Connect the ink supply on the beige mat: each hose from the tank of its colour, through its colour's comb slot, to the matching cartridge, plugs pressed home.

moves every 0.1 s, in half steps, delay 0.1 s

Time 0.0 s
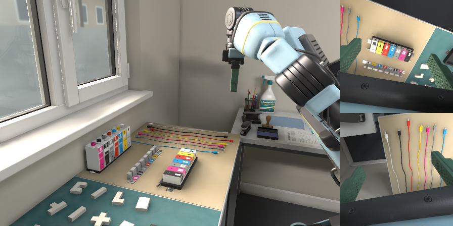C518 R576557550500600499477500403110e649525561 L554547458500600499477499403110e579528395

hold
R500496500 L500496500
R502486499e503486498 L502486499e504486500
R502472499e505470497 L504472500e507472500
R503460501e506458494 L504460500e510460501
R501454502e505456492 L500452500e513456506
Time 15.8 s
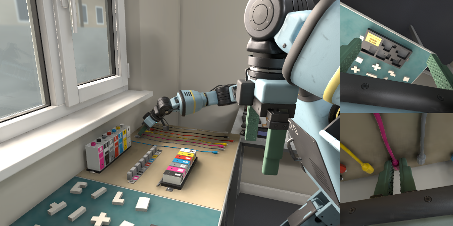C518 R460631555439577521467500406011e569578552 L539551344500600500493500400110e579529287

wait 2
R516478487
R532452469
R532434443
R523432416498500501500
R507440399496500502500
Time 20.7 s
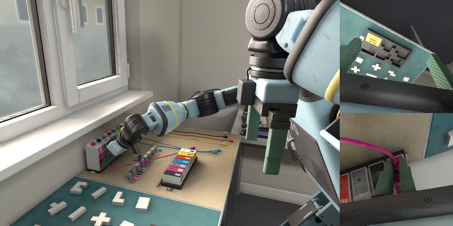C518 R437625462438578511467486407011e536573496 L539551344500600500493500400110e579529287

R501498502501500502511
R503498501
hold
hold
R500496500
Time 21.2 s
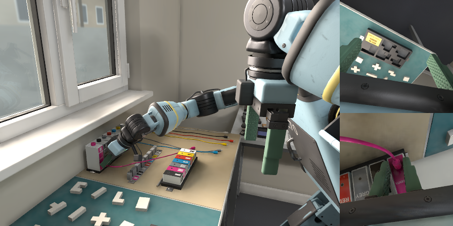C518 R437625462437577511467486407022e536573498 L539551344500600500493500400110e579529287

R506474499
R517450504500502500500
R543442519500512500500
R570446535501522497504
R589458549500540496500
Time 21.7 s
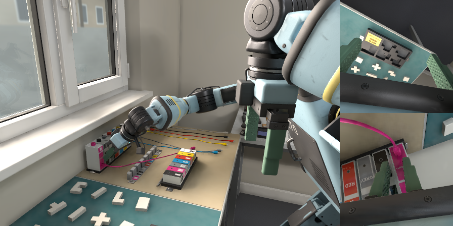C518 R444615464438577515462486409022e537570509 L539551344500600500493500400110e579529287

R598472556499558494500
R597486554501570491500e503482523
R592492552501572491500e495462513
R588494552501574491500e494458511
R585498550498574490500e494460511
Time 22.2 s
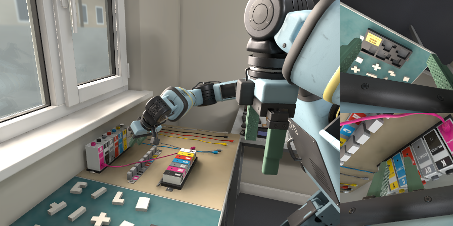C518 R469609478460580543418489444026e538564517 L539551344500600500493500400110e579528287

R582500549496574491500e498462516
R580502550495574493500e501464523
R582504549495574493500e507468532
R585506550493574494500e513470540
R583508551491572495500e520468552
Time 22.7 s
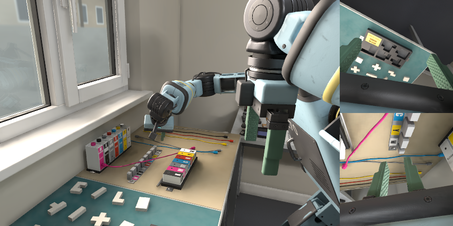C518 R491609492500585553401494509026e540555525 L539551344500600500493500400110e579528287

R587514554492572497500e529466562
R594520555492572497500e540468572
R596522556493568499500e548466575
R591534554493554499500e553478573
R579542547495538498500e554498564
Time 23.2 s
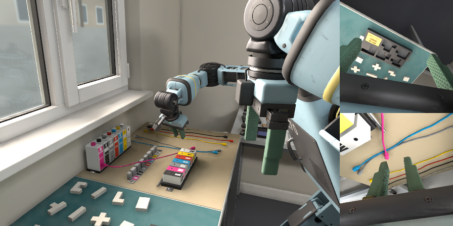C518 R513613505529587539422498563026e548548540 L539551344500600500493500400110e579529287

R555544531497522499500e537514541
R529540516e519516520
R511524506
hold
hold
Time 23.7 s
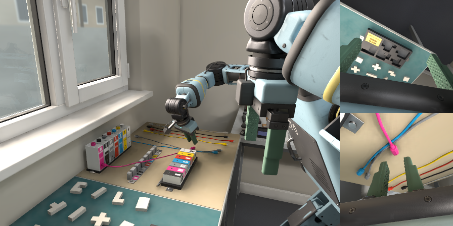C518 R526623512536588531435500576026e556549549 L539551344500600500493500400110e579528287

hold
R500514500488492512493
R500528500479486522500
R503534501484490518500
R499530498
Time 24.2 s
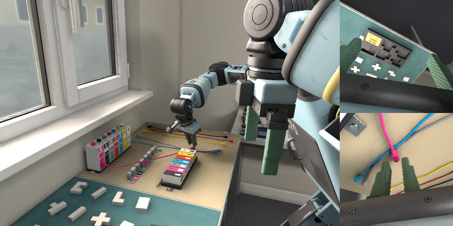C518 R526628512524594524430500571019e562551554 L539551344500600500493500400110e579528287

R497522497
R497512497
R500506500
R501502502500500500481
hold
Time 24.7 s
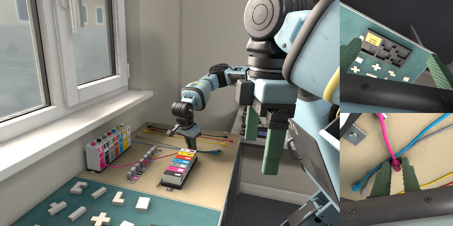C518 R526631512523594523430500571015e561552553 L539551344500600500493500400110e579528287

R500502500
hold
hold
hold
R491472495
R484440487
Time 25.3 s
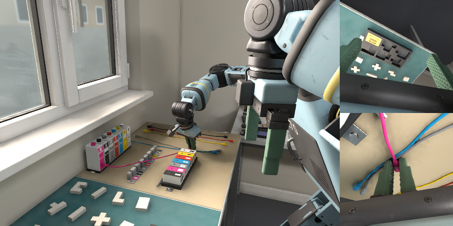C518 R526631512524594523430500571011e561552553 L539551344500600500493500400110e579528287

R484420463
R488418438e468462472
R494428415495506504500e467466469
R500440404490514511500e472474471
R505454404481526526500
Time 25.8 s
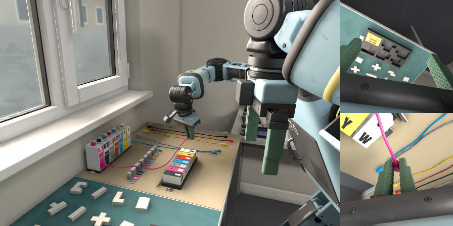C518 R522609494521596519434500575011e554543547 L539551344500600500493500400110e579528287

R504462409471538539500
R502468419470544546500
R500474424473544549500
R499484426478544551500
R498490429483544551500
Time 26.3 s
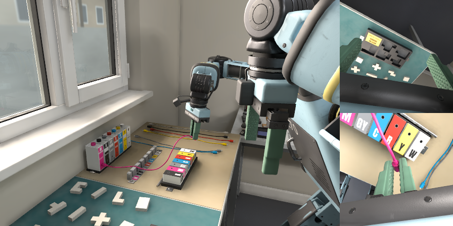C518 R523601471481598495467498594011e555542548 L539551344500600500493500400110e579528287

R493494429486544554500e455504447
R488498431491544554500e437510420
R475504437495544554500e429524396
R459512446499544553500e433530381
R439516465504544555500e445508378
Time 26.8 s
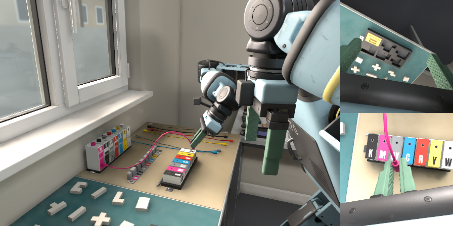C518 R518602453436577507509499600011e539546525 L539551344500600500493500400110e579529287

R429522487508542553500e459484380
R435528500508536544500e473478396
R448534505510528533500e483488409
R467532505507518521500e490494432
R486528504504510509500e496506460
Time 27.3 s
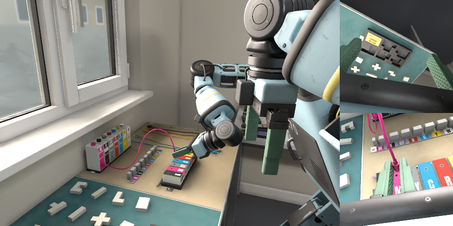C518 R503609452419549532537500593011e532544502 L539551344500600500493500400110e579528287

R497516503
hold
R500502500500500500500
hold
R500500500
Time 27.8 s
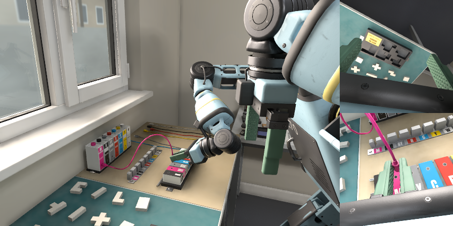C518 R502612452419547535540500592011e532545497 L539551344500600500493500400110e579528287

hold
hold
R499510492501500502500
R497520484
R499524487
R498520496
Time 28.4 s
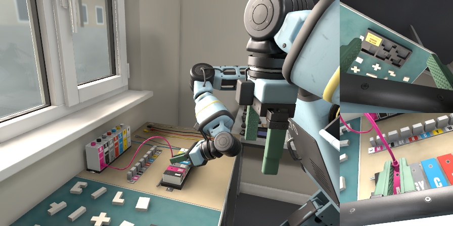C518 R502614450419546535540500592011e531548494 L539551344500600500493500400110e579528287

R500518500
R502514499
hold
R503508501
hold
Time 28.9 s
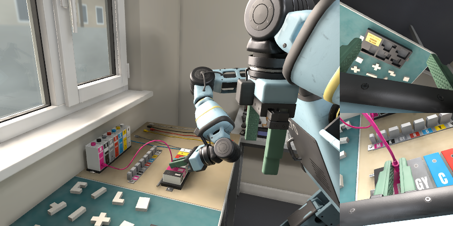C518 R502617450418545535540500592011e532549493 L539551344500600500493500400110e579528287

hold
R503510501
R503514501
R503518501
R503522501
R501522502
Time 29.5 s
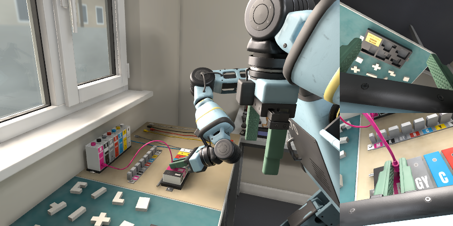C518 R502618450418544535540500592011e532551493 L539551344500600500493500400110e579528287

hold
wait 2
R503510501
R503506501
R503502501
R503498501499500498510
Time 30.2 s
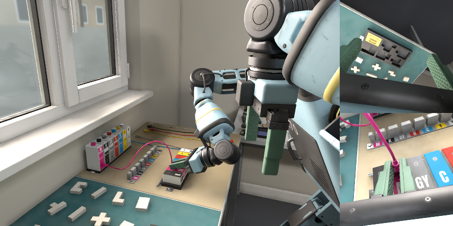C518 R502618450418545535540500592011e532551493 L539551344500600500493500400110e579528287

R503498501499500498509
R500498500
hold
R502496499
R515480494e499480487
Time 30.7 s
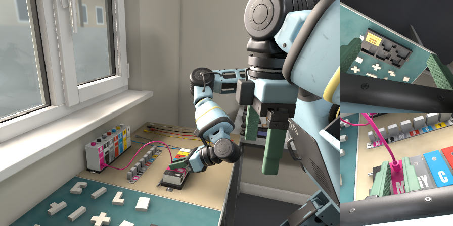C518 R502618450418546535539500592020e532550494 L539551344500600500493500400110e579528287

R527460486499500498500e499452477
R518432481496498491500e501432497
R498412481491498480510e507424525
R480410485488500466500
R467412488484498457500
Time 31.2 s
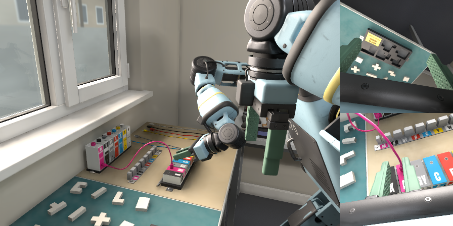C518 R505602446424556532539500592030e533533497 L539551344500600500493500400110e579529287

R451424493481498451500
R437434496480498448500
R425458502479496446500
R414482509480496448500
R419508513482496453500
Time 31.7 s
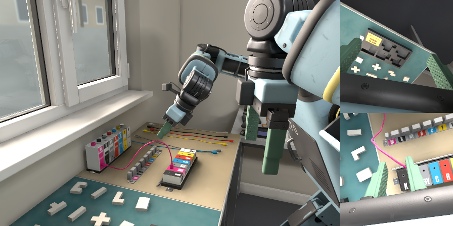C518 R488584445458589517536499593030e535529509 L539551344500600500493500400110e579529287

R427526516485496461500
R434536518488496468500
R438542518492498475500
R448540516495500485500
R462534512497500493500
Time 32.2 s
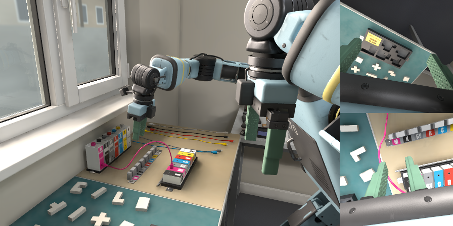C518 R469592450488599504534500594030e532539500 L539551344500600500493500400110e579529287

R477522508
R491512504
hold
hold
hold
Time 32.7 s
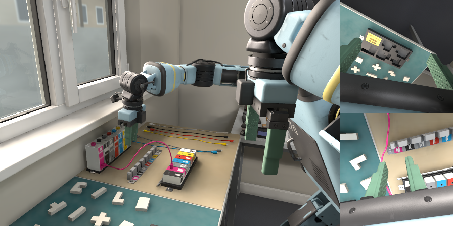C518 R465596451490599503534500594030e532541497 L539551344500600500493500400110e579529287

R498518475499528498500
R498538451498554496500
R499554442498558496500
R497560453499550498500
R498564475499532498500
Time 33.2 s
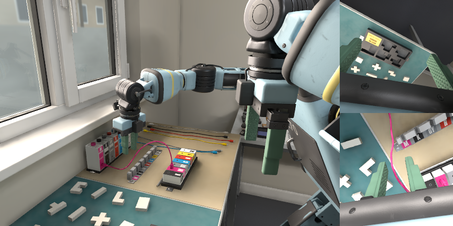C518 R464605442494600505564500577030e532547482 L539551344500600500493500400110e579529287

R497560493500512500470
R497538499500502500500
R498514501
hold
R503502503500496500500
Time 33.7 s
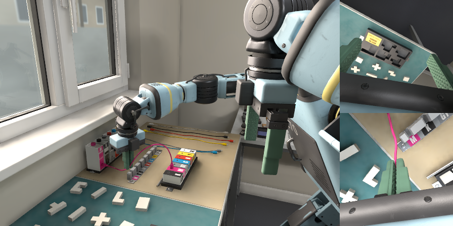C518 R464615440495600505572500570002e532552477 L539551344500600500493500400110e579529287

R511508519500480500500
R520516537499464498500
R525520548499456498500
R525518544499458498500
R517512525499474498500
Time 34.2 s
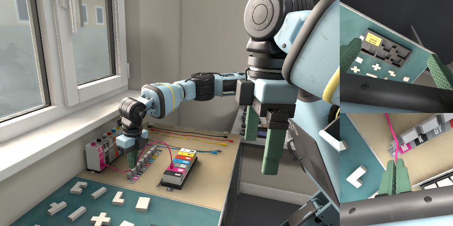C518 R468618448494600504550500586002e532553495 L539551344500600500493500400110e579529287

R508504508
hold
R498500501
R498502501500498500500
R498514496497484499500
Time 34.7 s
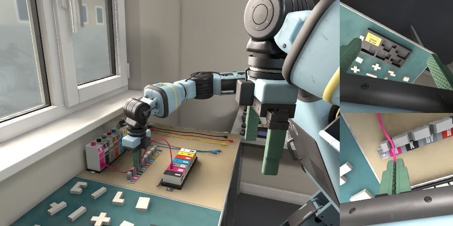C518 R470619450495600503544500590002e532553497 L539551344500600500493500400110e579529287

R497526493497470499500
R497534493500478500500
R498538496500492500500
R504542500500498500500
R506538504
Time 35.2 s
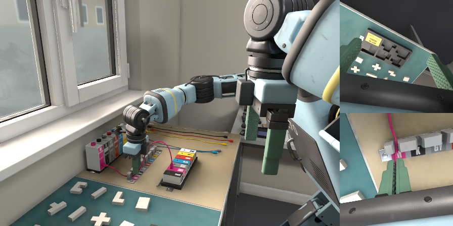C518 R469626449495600501529500596002e532557495 L539551344500600500493500400110e579529287

R503522503
R501508502
hold
hold
R498504501500500500517
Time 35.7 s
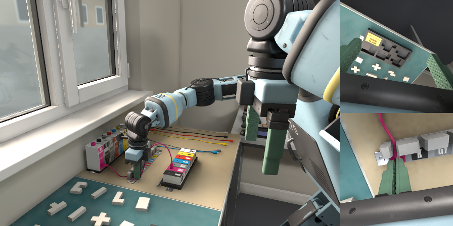C518 R470631449495600501529500596002e533560495 L539551344500600500493500400110e579529287

hold
R500502500
hold
R497500499500500500516
R492498501
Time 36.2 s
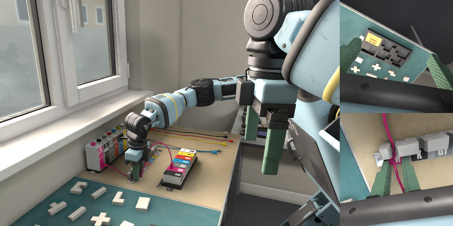C518 R470631450495600502529500596033e533560495 L539551344500600500493500400110e579529287

R483494501
R483476501
R479452502
R464426507
R463430520
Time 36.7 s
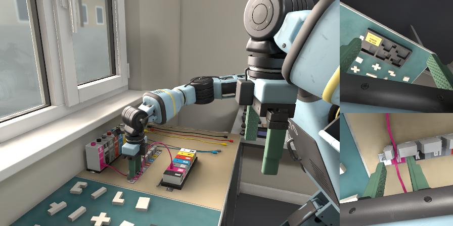C518 R466623451495600502529500596035e532556493 L539551344500600500493500400110e579529287

R475432552500498500500
R499448583499492498491
R515460607499470494500
R525470609497448488500
R528478606498434486500e518482577
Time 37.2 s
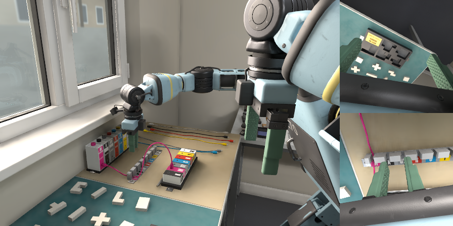C518 R465610470498600501513500599026e533549506 L539551344500600500493500400110e579529287

R527482602500428485500
R526484596503426486500
R524488592504426485500
R523488588507426486500
R523490584508426488500
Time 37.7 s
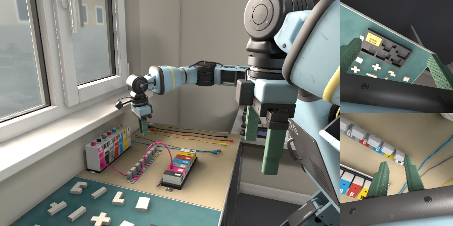C518 R472605497509599506448500585026e538545523 L539551344500600500493500400110e579529287

R520492583510424489500
R520494583511424491500
R520494581512426493500
R518496582513426494500
R516498582514426496500
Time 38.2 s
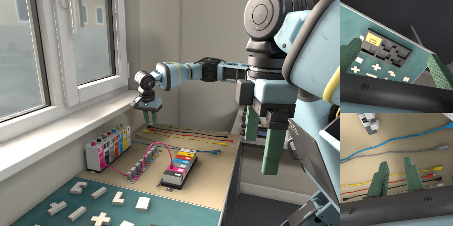C518 R479603522505597525403499524026e547542538 L539551344500600500493500400110e579529287

R516500582514426496500
R515502585513426499500e555488561
R514504588514426503500
R510506589513426505500
R507514591511426506500
